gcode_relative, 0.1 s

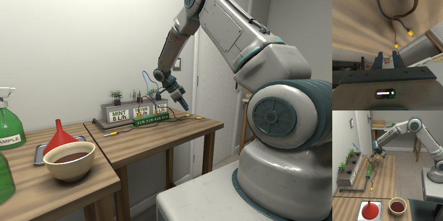R 583 -155 939, -14 -58 -81, 83 -51 22, 27. Base. Camera -54 315 1117, 85 -46 -24, -48 -88 0

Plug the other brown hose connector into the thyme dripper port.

G91 G1 X7.4 Y-13.8 Z-4.5 A-0.8 B4.3 C2.3 S27.3
